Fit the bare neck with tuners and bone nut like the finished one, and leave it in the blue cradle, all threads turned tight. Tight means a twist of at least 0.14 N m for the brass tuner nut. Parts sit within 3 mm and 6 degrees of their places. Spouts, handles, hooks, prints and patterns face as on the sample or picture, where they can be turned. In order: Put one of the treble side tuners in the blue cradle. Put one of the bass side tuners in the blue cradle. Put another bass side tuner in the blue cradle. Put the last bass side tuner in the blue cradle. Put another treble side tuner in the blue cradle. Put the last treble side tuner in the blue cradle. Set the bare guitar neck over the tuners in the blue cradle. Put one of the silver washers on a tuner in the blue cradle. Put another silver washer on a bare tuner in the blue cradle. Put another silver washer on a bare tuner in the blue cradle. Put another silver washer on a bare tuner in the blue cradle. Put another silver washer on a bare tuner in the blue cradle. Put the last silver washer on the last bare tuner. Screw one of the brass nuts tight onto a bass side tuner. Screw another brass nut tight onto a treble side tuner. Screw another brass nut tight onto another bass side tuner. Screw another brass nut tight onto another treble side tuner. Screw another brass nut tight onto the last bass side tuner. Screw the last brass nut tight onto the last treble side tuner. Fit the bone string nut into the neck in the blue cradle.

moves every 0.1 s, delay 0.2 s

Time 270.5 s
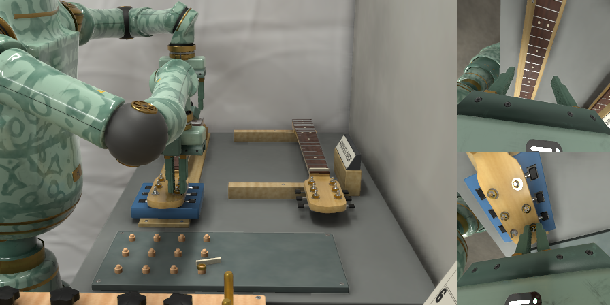C517 R471608536500600500597500477012e463559464 L470586627500600501600500496075e426537684

hold
hold
R500499500500499500510
R500499500500499500508
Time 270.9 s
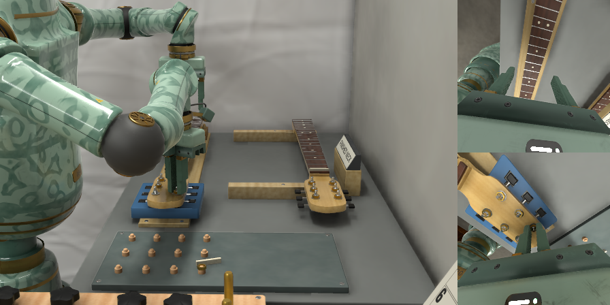C517 R471608536500600501586501448012e462562464 L470586627500600501600500496075e426537684

R500500500500496500500
R499500500500477500500
R499500500500455500500
R499500500499443500500
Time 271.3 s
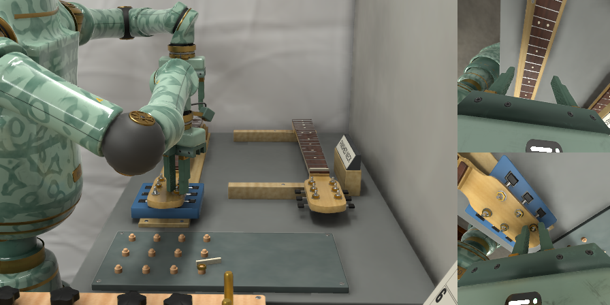C517 R471608536500600501587501450020e462562464 L470586627500600501600500496075e426537684

R500500500499442500500
R500499500500442500500
R500499499500442500500
R499499499500442500500
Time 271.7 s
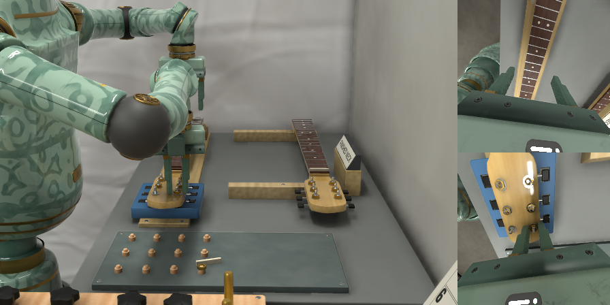C517 R471608536500600500598500520020e465555464 L470586627500600501600500496075e426537684

R499500500500442500500
R499500501500442500500
R500499500500442500500
R500499499500442500500
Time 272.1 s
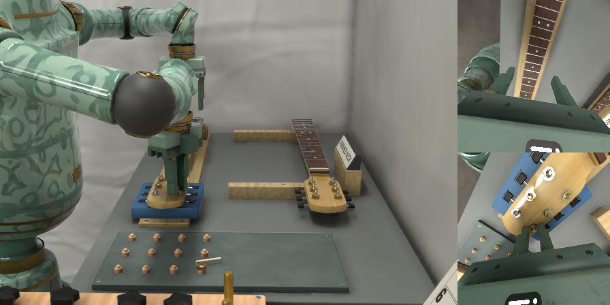C517 R471608536500600500551500586020e467546464 L470586627500600501600500496075e426537684

R500499500500441500500
R499500500500441500500
R499500500500442500500
R499500500500442500500
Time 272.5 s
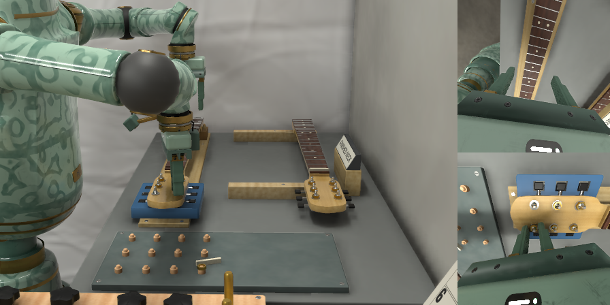C517 R471608536500600500470500595020e469539465 L470586627500600501600500496075e426537684

R500499500499442500500
R500499500499442500500
R500499500500442500500
R500499499500442501500
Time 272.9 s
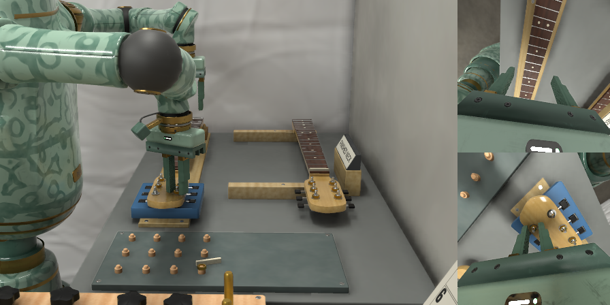C517 R471608536500600500409500541020e470531467 L470586627500600501600500496075e426537684

R500499499500442501500
R500500500500442500500
R499500500500441500500
R499499500500441500500
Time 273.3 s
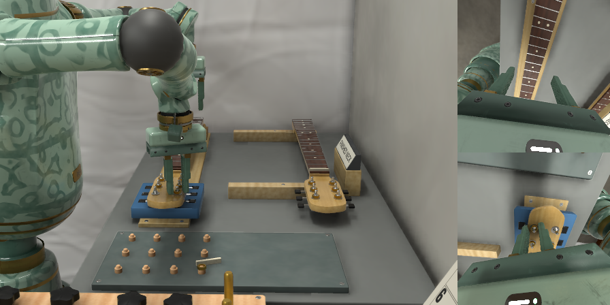C517 R471608536499600500408499461020e470525469 L470586627500600501600500496075e426537684

R500499500500442500500
R500500500500442500500
R499500500499442500500
R499499500499442500500
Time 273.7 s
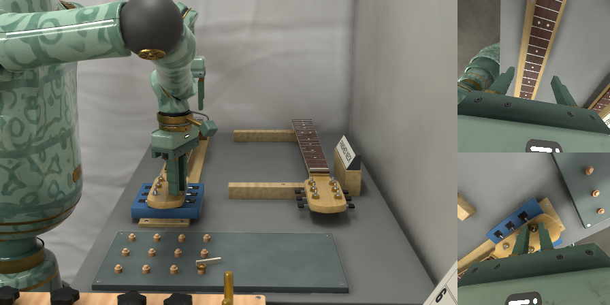C517 R471608536500600500468500405020e470520471 L470586627500600501600500496075e426537684

R499499500500442500500
R500499499500442500500
R500500499500445500500
R500500500500465500500
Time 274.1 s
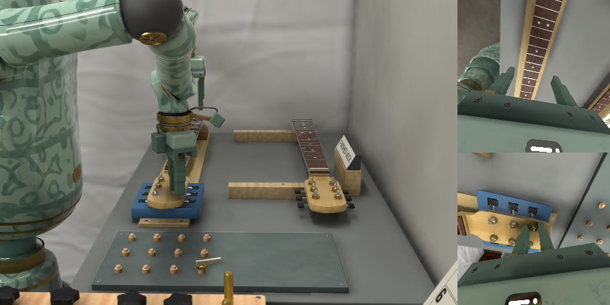C517 R471608536500600500549500413020e470515474 L470586627500600501600500496075e426537684

R500500500500486500500
hold
R499499500500500500480
hold
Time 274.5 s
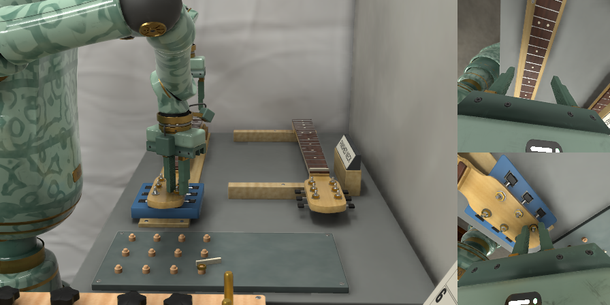C517 R471608536500600500586500449020e469513475 L470586627500600501600500496075e426537684

hold
hold
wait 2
R500499500500522500500
R500499500500544500500
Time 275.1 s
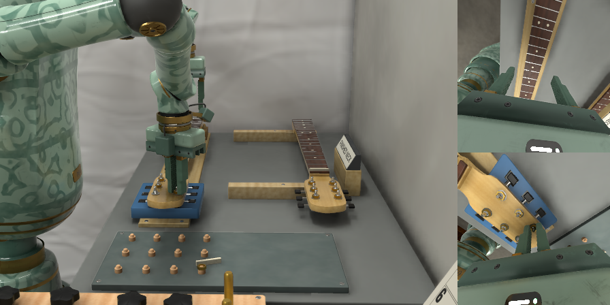C517 R471608536500600500586500449012e469512475 L470586627500600501600500496075e426537684

R500499500500554500500
R500499500500554500500
R500499500500555500500
R500499500501555500500
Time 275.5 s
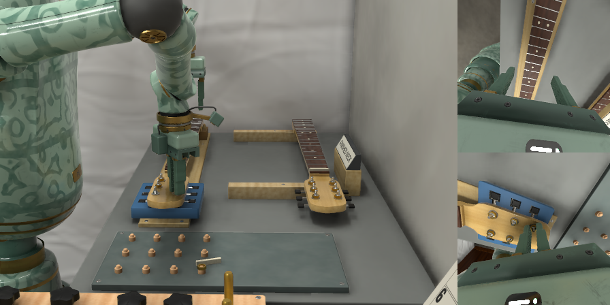C517 R471608536500600500543500410012e470515474 L470586627500600501600500496075e426537684

R500499500501555499500
R500499500500555499500
R500499500500555500500
R500499500501554500500
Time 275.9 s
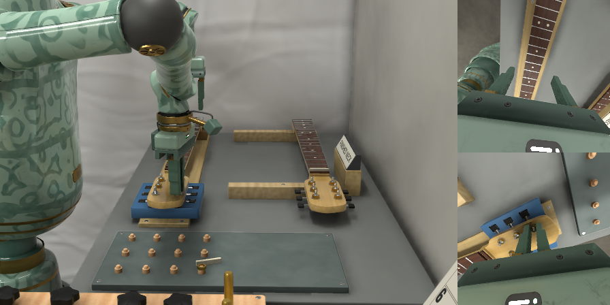C517 R471608536500600500466500406012e470519472 L470586627500600501600500496075e426537684

R500499500501554499500
R500499500500555499500
R500499500500555500500e499517492
R500499500500555500500
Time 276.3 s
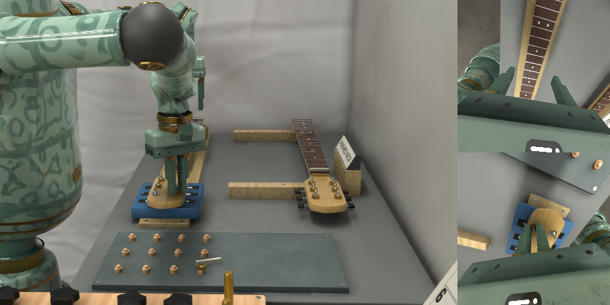C517 R471608536500600500410500457012e470524469 L470586627500600501600500496075e426537684

R500499500500555500500
R500499500500554499500
R500499500500554499500
R500499500500555499500
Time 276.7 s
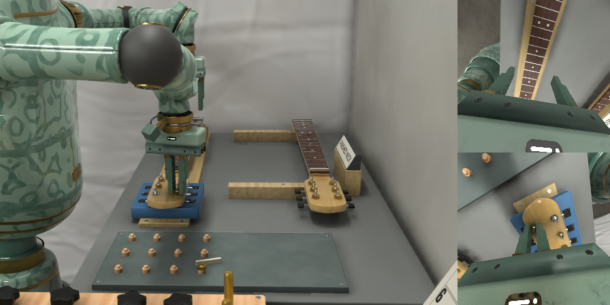C517 R471609536499600500406499534012e470531467 L470586627500600501600500496075e426537684

R500499500500555500500
R500499500500554500500
R500499500500554499500
R500499500500555499500
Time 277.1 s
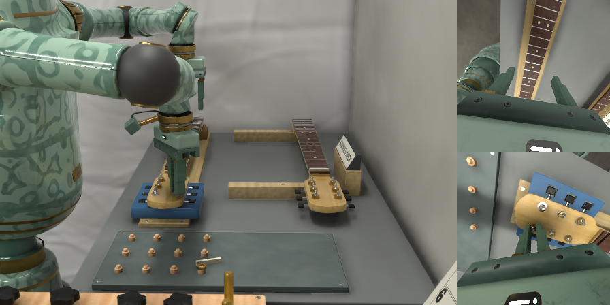C517 R471609536499600500458500591012e469537465 L470586627500600501600500496075e426537684

R500499500500555500500
R500499500500555500500
R500499500500555499500
R500499500500554499500
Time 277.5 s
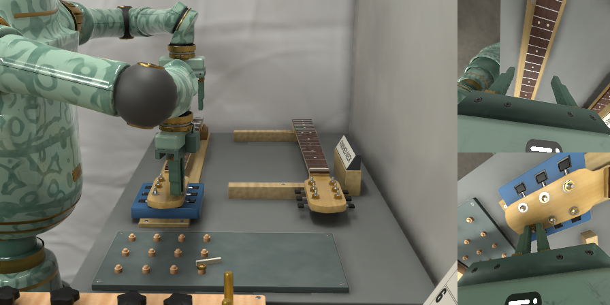C517 R471609536499600500534500594012e468544464 L470586627500600501600500496075e426537684

R500499500500554500500
R500499500501555500500
R500499500500555500500
R500499500500555500500
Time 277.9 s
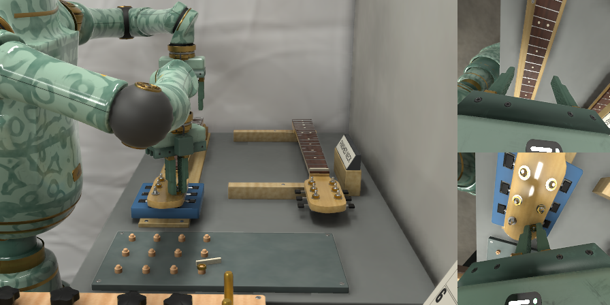C517 R471609536499600500590501543012e466551464 L470586627500600501600500496075e426537684

R500499500500554500500
R500499500500551499500
R500499500500533499500
R500499500500513500500
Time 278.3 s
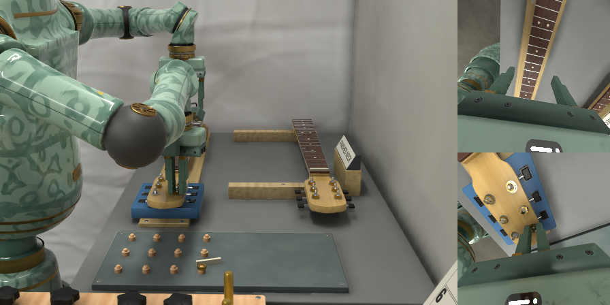C517 R471609536499600500594501467012e463559464 L470586627500600501600500496075e426537684

hold
hold
R500499500500499499510
R500499500500500499508
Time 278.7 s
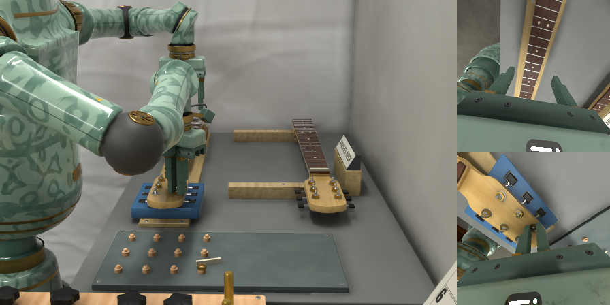C517 R471609536499600500585501448012e462562464 L470586627500600501600500496075e426537684

R500499500500500500500
hold
R499500500500488500500
R499500500500466500500
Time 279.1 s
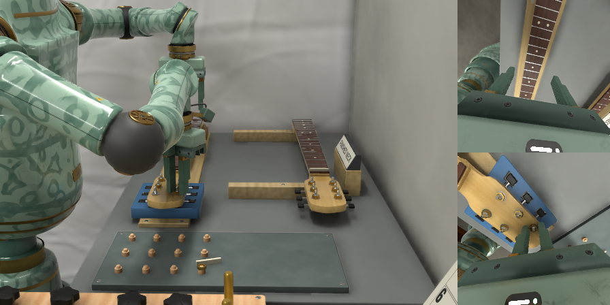C517 R471608536500600500586500448020e462562464 L470586627500600501600500496075e426537684

R500500500500450500500
R500499500500445500500
R500499500500444500500
R500499500500444500500
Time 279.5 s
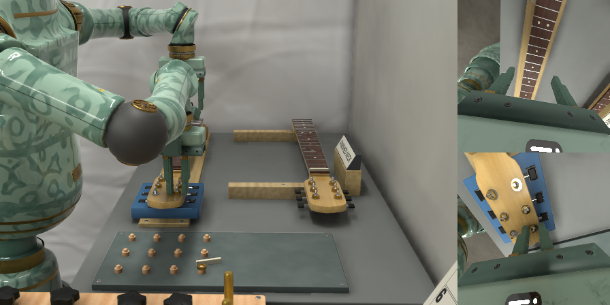C517 R471609536500600500600500496020e464558464 L470586627500600501600500496075e426537684

R499499499500444500500
R499499500500444500500
R500499500500444500500
R500499500500444500500
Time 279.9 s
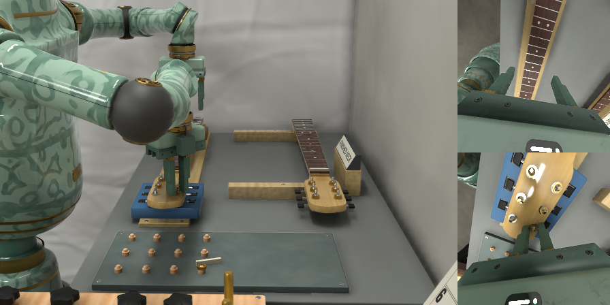C517 R471608536500600500572500570020e466550464 L470587627500600501600500496075e426537684

R500500500500444500500
R499500500500444500500
R500499500500445500500
R500499500500444500500
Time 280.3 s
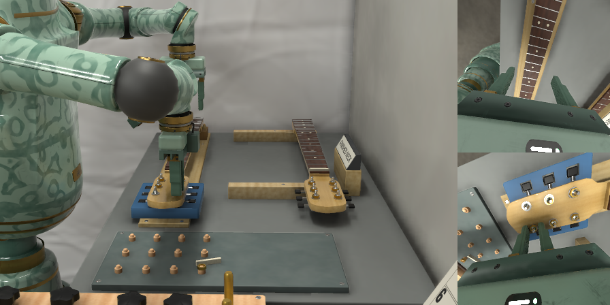C517 R471609536500600500499500600020e468542464 L470586627500600501600500496075e426537684

R500499500500444500500
R499499500500444500500
R499499499500444500500
R499500499500444500500
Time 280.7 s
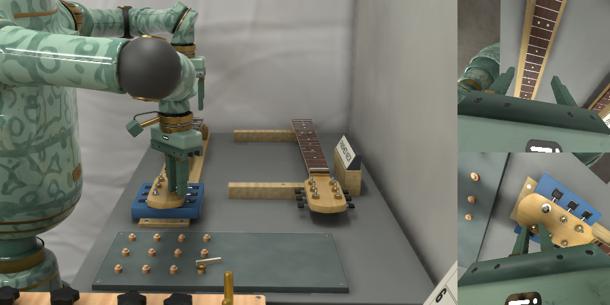C517 R471609536500600500428500569020e469535466 L470586627500600501600500496075e426537684

R500500500500444500500
R500499500500444500500
R500499500500444500500
R499499500500444500500
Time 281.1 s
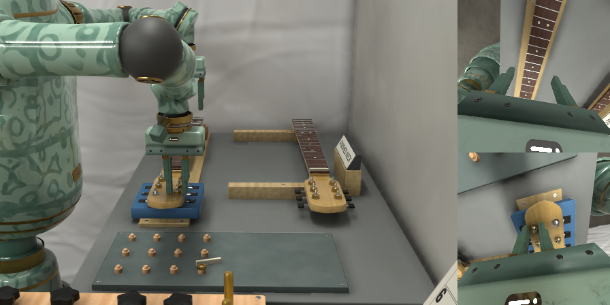C517 R471609536500600500400500495020e470528468 L470586627500600501600500496075e426537684

R499499500500444500500
R500499500500444500500
R500500499499444500500
R500500499499444500500
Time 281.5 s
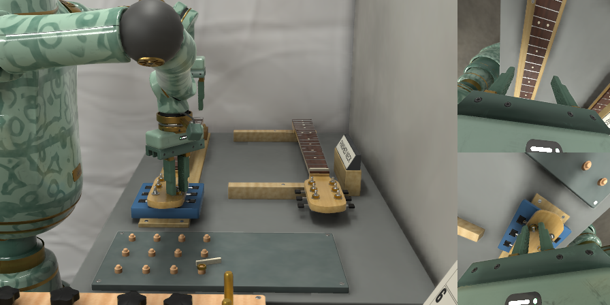C517 R471608536500600500434500425020e470523470 L470586627500600501600500496075e426537684

R500499500500456500500
R500499500500478500500
R499500500500494500500
R499500500
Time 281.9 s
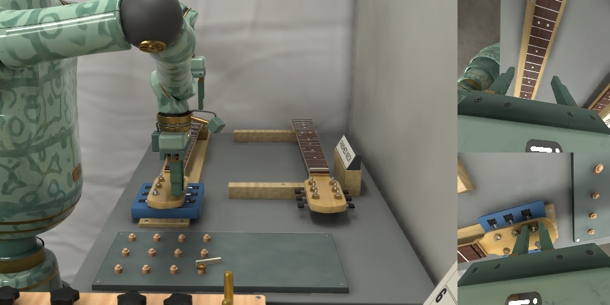C517 R471608536500600500497500400020e470518472 L470586627500600501600500496075e426537684

R499500500500500500480
hold
hold
hold
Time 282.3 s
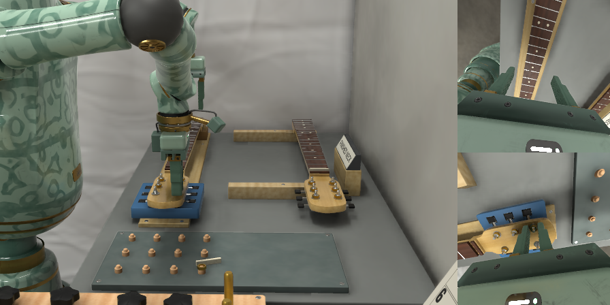C517 R471609536500600500499500400012e470518472 L470586627500600501600500496075e426537684

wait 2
R500499500500521500500
R500499500500543500500
R500499500500553500500
R500499500501553500500
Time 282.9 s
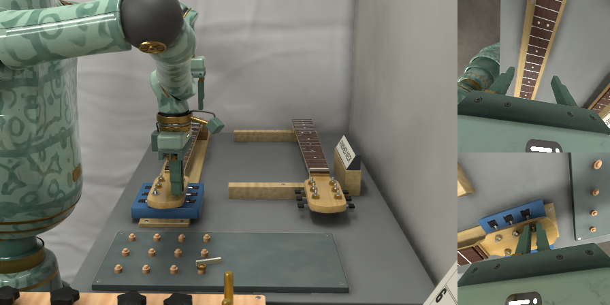C517 R471609536500600500479500402012e470518472 L470587627500600501600500496075e426537684

R500499500501553500500
R500499500500552500500
R500499500500552500500
R500499500500553499500
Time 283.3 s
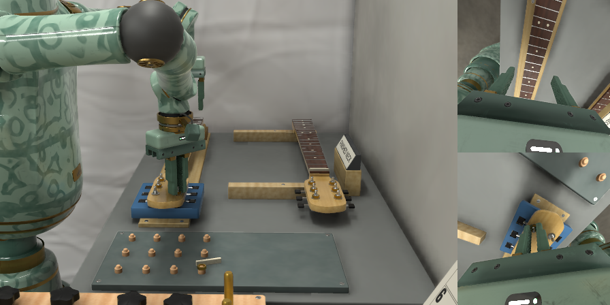C517 R471609536499600500417499444012e470523470 L470586627500600501600500496075e426537684

R500499500500553499500
R500499500500553499500
R500499500501553500500
R500499500501553499500
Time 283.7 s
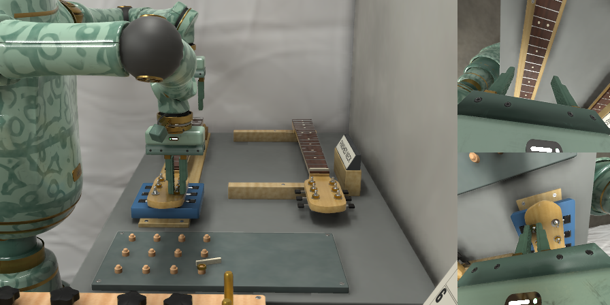C517 R471609536499600500401499516012e470528468 L470586627500600501600500496075e426537684

R500499500500553499500
R500499500500553500500
R500499500500553500500
R500499500500553500500
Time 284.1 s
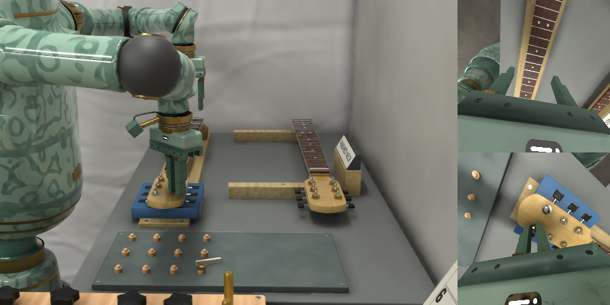C517 R471609536500600500439500579012e469534466 L470586627500600501600500496075e426537684

R500499500500553500500
R500499500500553500500
R500499500500553500500
R500499500500552500500
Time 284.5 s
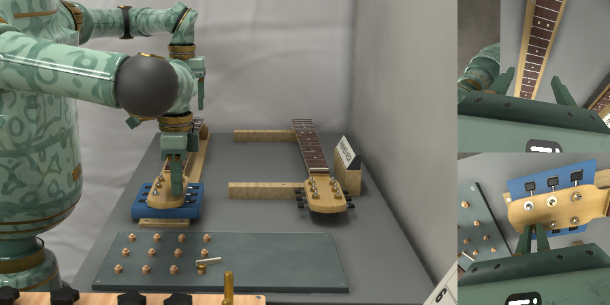C517 R471609536499600500510500599012e468541464 L470586627500600501600500496075e426537684

R500499500500544500500
R500499500500533500500
R500499500500519500500
hold
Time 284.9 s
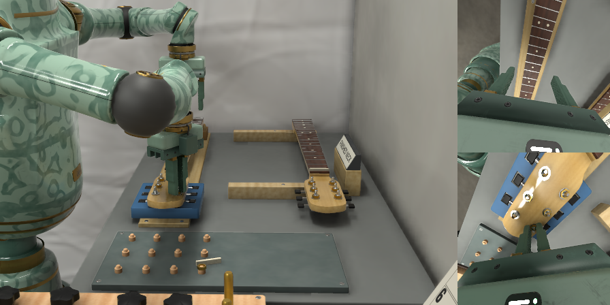C517 R471609536499600500569500572012e467547464 L470586627500600501600500496075e426537684

hold
hold
R500499500500501500510
R500499500500501500509
hold
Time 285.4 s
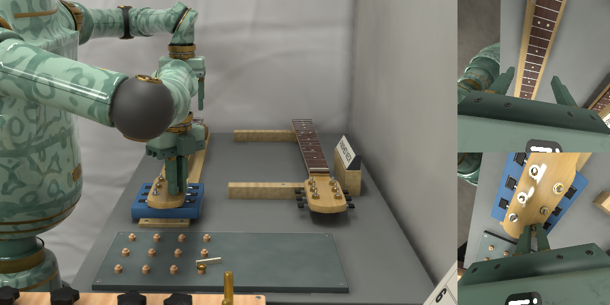C517 R471609536499600500576500565012e466549464 L470586627500600501600500496075e426537684

hold
R499500500500488500500
R499500500500466500500
R500500500500449499500
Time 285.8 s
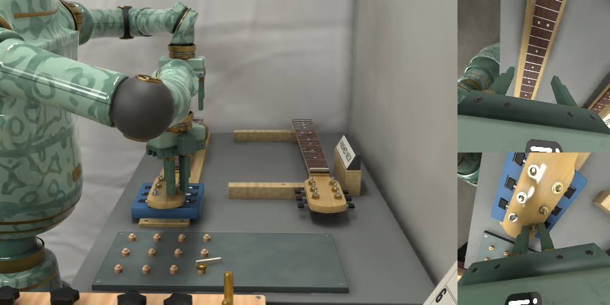C517 R471608536499600500577500564021e466549464 L470586627500600501600500496075e426537684

R500500500500442500500
R499499500500441500500
R499499500500442500500
R499500500500442500500
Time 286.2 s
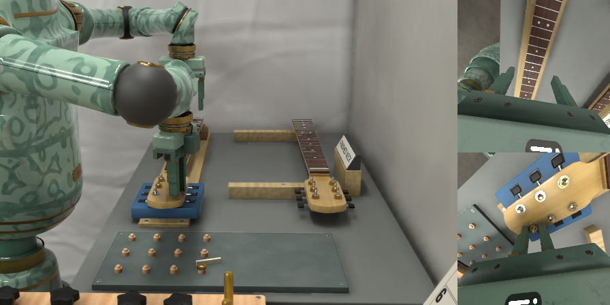C517 R471609536500600500524500597021e468543464 L470586627500600501600500496075e426537684

R500500499500442500500
R500499499500442500500
R499499500500442500500
R500492498500451500500
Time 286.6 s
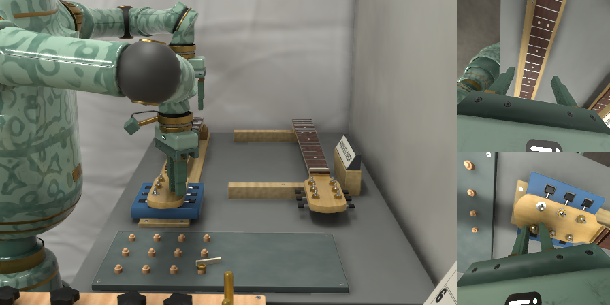C517 R471609536500600500444500583021e469535466 L470586627500600501600500496075e426537684

R501479495500468500500
R503477483500481500503
R507488466500484500500
R510500452500484500500
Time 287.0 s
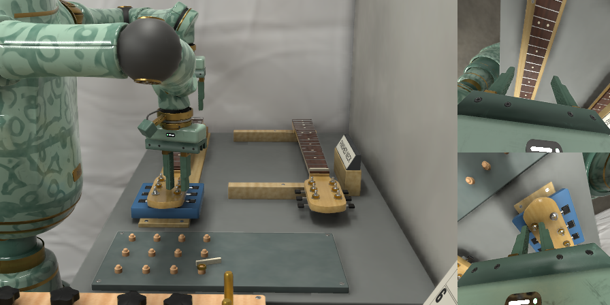C517 R472605535500600500405500530021e469527466 L470587627500600501600500496075e426537684

R511506447500483500500
R511508447499483500500
R511508449499482500500
R511508449499483500500
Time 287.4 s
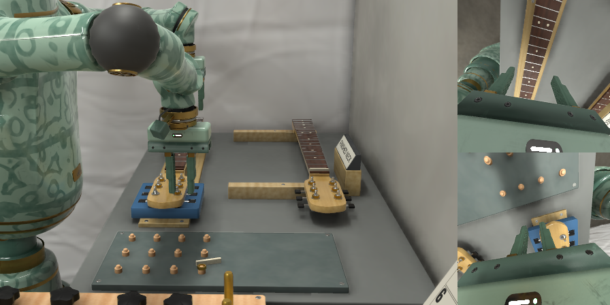C517 R475603518500600501400500507024e462523450 L470586627500600501600500496075e426537684

R512508448500483500500
R512509448500482500500
R512509448499482500500
R511508450499483500500
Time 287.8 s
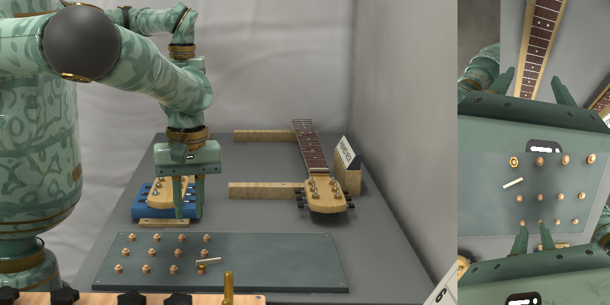C517 R480607496500600501402500482024e451523436 L470586627500600501600500496075e426537684

R510507453499484500500
R507506465499488500500
R503503483e493505494
R501500496
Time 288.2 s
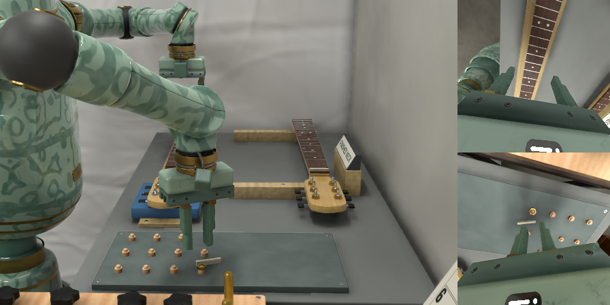C517 R485610475499600501409500458024e441524427 L470586627500600501600500496075e426537684

hold
hold
R499500500500500500500
R499502500
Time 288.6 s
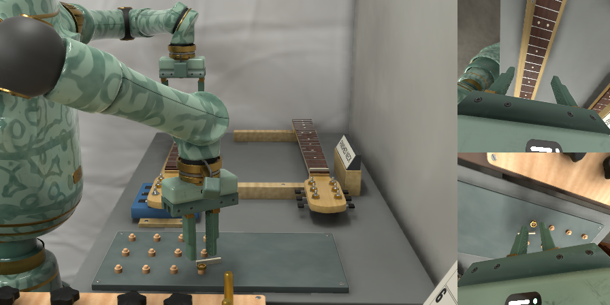C517 R486611471500600500411500454024e439525425 L470586627500600501600500496075e427537684

R499509501500499500500
R499516501501498500500
R500514500
R500507500500499500500
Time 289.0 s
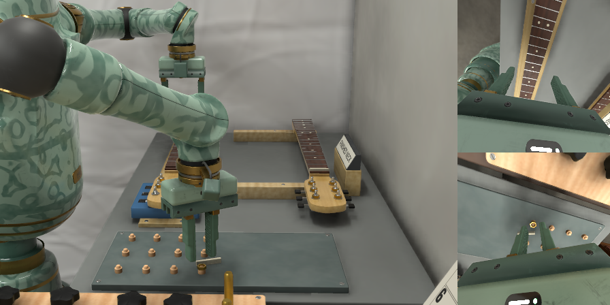C517 R485613471499600500411499454024e439525425 L470586627500600501600500496075e427537684

hold
R499500500
hold
R500500499500500500476
